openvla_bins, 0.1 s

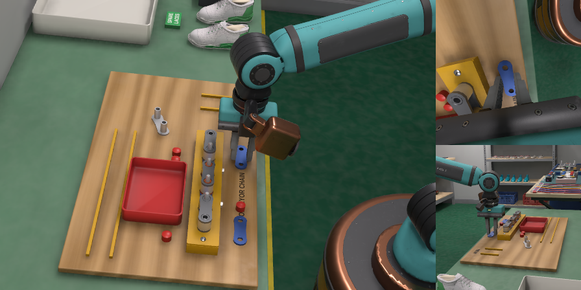R 48 17 1476, -10 77 63, 99 10 4, 21. Camera 972, 10 -77 -63

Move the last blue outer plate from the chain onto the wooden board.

128 128 128 128 128 128 0
